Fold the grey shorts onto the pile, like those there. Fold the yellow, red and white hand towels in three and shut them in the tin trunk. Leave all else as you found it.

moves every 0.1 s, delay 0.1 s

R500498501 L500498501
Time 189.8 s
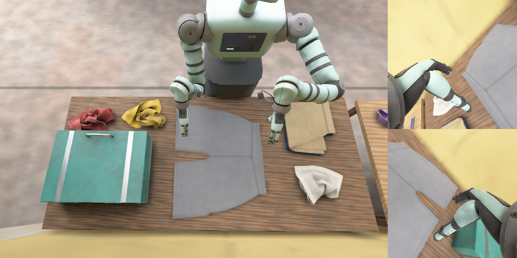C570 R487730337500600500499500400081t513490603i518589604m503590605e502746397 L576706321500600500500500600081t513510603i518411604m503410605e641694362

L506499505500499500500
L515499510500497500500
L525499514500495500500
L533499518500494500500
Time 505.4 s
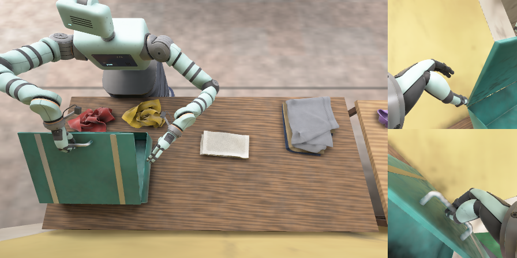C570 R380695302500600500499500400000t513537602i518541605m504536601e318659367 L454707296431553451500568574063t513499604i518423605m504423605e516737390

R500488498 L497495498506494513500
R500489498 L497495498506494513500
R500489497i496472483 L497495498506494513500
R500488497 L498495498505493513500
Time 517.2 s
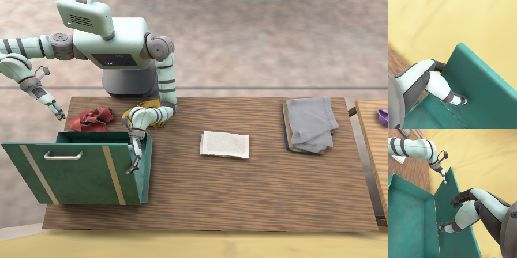C570 R365686333507590457576467444052t513507604i518572606m504572605e279670396 L428699285429508430430493571063t513498605i518423605m504423605e463754370

R498506506500496502500
hold
R501499501
hold
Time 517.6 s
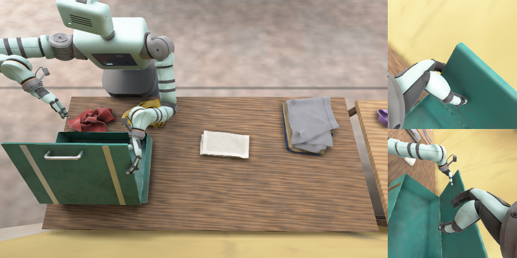C570 R363690336507590458581470449052t513507604i518572606m504572605e277672398 L428699285429508430430493571063t513498604i518423605m504423605e463754370

hold
Lt502499500
L500497499
L500495496
L500494492500500501500
L500493489
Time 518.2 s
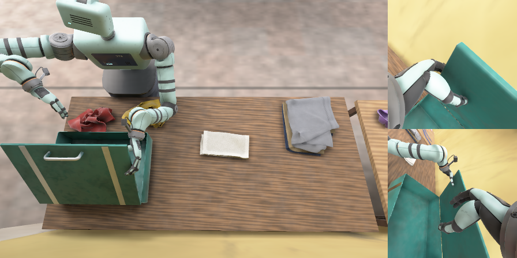C570 R363690336507590458581470449052t513507604i518572606m504572605e277672398 L428698283429508430430493571063t513499604i518423605m504423605e463753369

L500492487
L500492487
L501492487
L501492487
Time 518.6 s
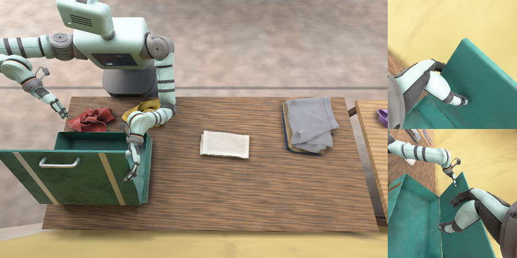C570 R363690336507590458581470449052t513507604i518572606m504572605e277672398 L428695277428507431430492571064t513499604i518423605m504423605e463748366

L501493487t501498501
L501493487
L501493487
L501494486t500497500
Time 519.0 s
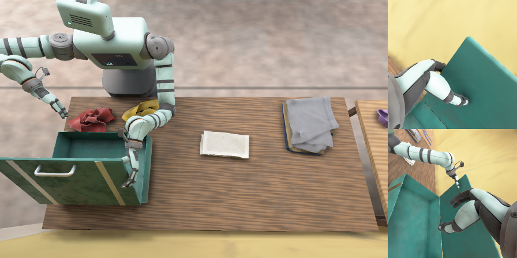C570 R363690336507590458581470449052t513507604i518572606m504572605e277672398 L428692271429507430430492571065t514500605i518423605m504423605e462744362

L501494486t500496500e502489493
L501495487e502489493
L501495487e500489494
L501495486e499488494
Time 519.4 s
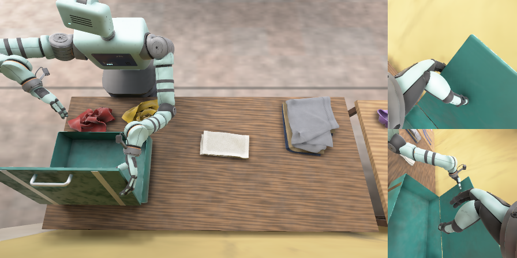C570 R363690336507590458581470449052t513507604i518572606m504572605e277672398 L428691264429508430430492571063t514499604i518423605m504423605e463739360

L501495486t499497500e499488494
L501497486e499489495
L501497486e499488495
L501497487e499488495
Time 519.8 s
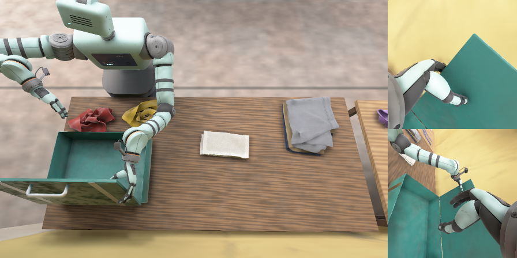C570 R363690336507590458581470449052t513507604i518572606m504572605e277672398 L428690257429507430430492571062t513498604i518423605m504423605e462734357

L501498487
L501498488
L501498490
L501498493t499499501
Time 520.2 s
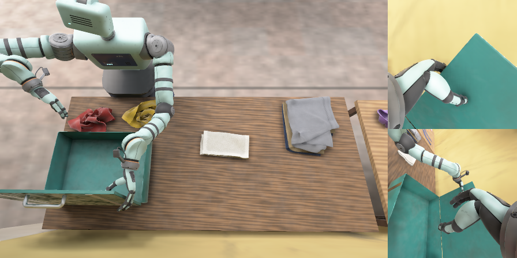C570 R363690336507590458581470449052t513507604i518572606m504572605e277672398 L428689251429507430430492571062t513497604i518423605m504423605e461729355

L501498496t499500501
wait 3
Lt500500499
hold
L501499501
L501499500t501501500
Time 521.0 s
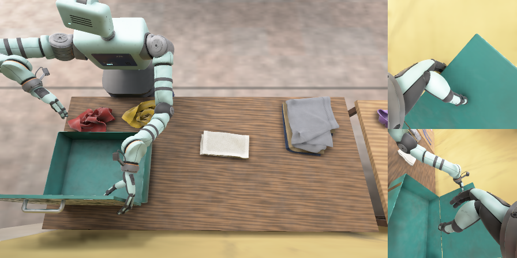C570 R363690336507590458581470449052t513507604i518572606m504572605e277672398 L428689250429507430430492571062t512498605i518423605m504423605e461728355

hold
hold
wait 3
L501498500
L501499498
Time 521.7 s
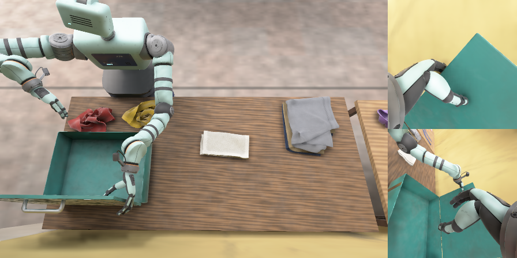C570 R363690336507590458581470449052t513507604i518572606m504572605e277672398 L428690250429507430430492571064t513499605i518423605m504423605e461728355

L501499497
L501499496
L501499496499499500500
L501499496t500499500
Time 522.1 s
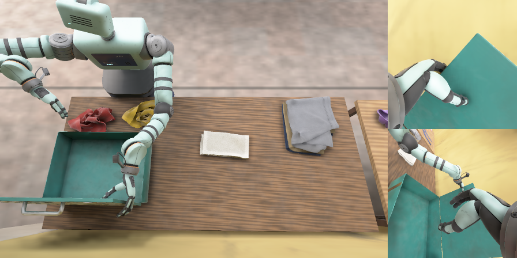C570 R363690336507590458581470449052t513507604i518572606m504572605e277672398 L428690247429507430430493571064t513499605i518423605m504423605e461726354

L500498496
L501499496
L501499497
L501499497
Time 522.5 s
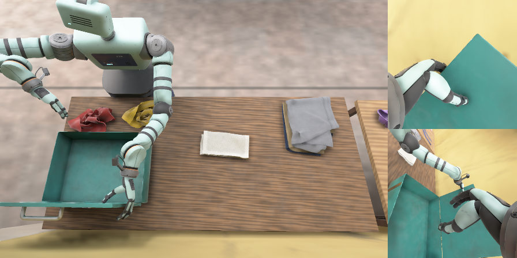C570 R363690336507590458581470449052t513507604i518572606m504572605e277672398 L428690245429507430429493570063t513499605i518423605m504423605e460724353

L501499497
L501499496
L501499497
L501499498
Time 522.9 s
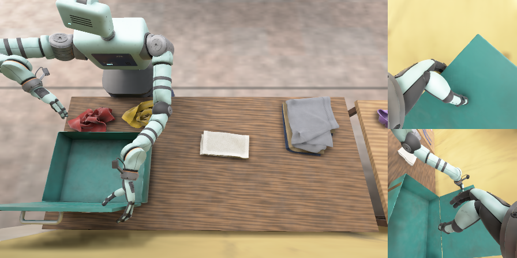C570 R363690336507590458581470449052t513507604i518572606m504572605e277672398 L428690243429507430429493570063t513499605i518423605m504423605e459722353

L501499499
L501499500
hold
hold
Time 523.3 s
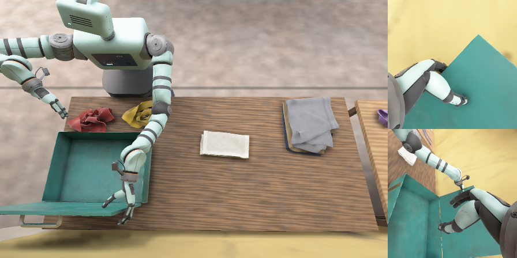C570 R363690336507590458581470449052t513507604i518572606m504572605e277672398 L428690242429507430429493570063t513499605i518423605m504423605e459721353

hold
L500499501
L500500500
L501500499
L501500498
L501501498500501500500
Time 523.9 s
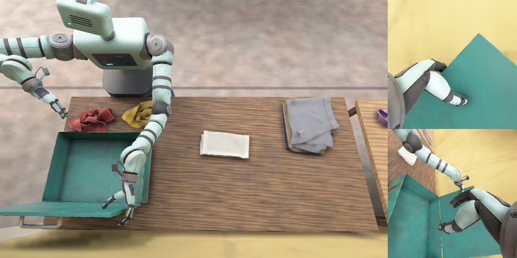C570 R363690336507590458581470449052t513507604i518572606m504572605e277672398 L428691241429507430429493570063t513499605i518423605m504423605e459720352

L501501498
L501500498
L501500498
L501500498
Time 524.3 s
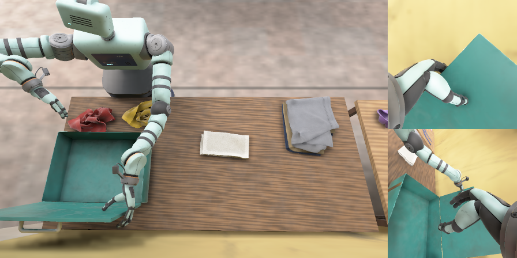C570 R363690336507590458581470449052t513507604i518572606m504572605e277672398 L428692239429507430430493571063t513498605i518423605m504423605e458718352

L501500497
L500499498
L500499499
L501499499
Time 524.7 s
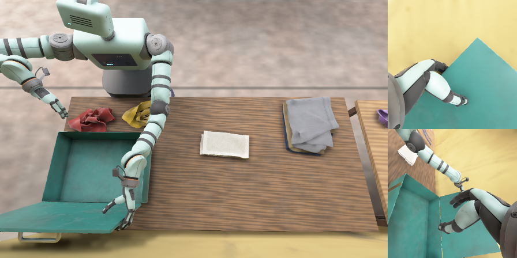C570 R363690336507590458581470449052t513507604i518572606m504572605e277672398 L428693237429507430430493571063t513498605i518422605m504423605e458716351

L501498500
hold
hold
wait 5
L512499503
